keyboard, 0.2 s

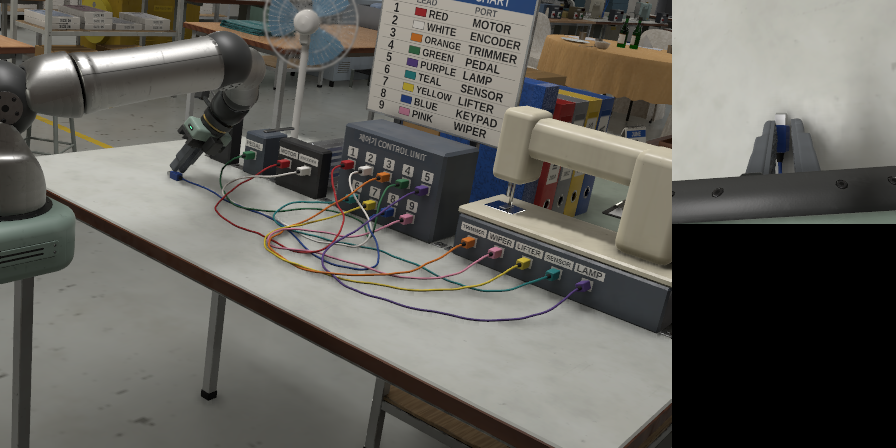R -277 535 1844, -54 83 11, 58 27 77, 14. Base. Camera 1364, 4 32 95, 99 -14 0

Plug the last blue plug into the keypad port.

> r7 s1 i2 l1 z14
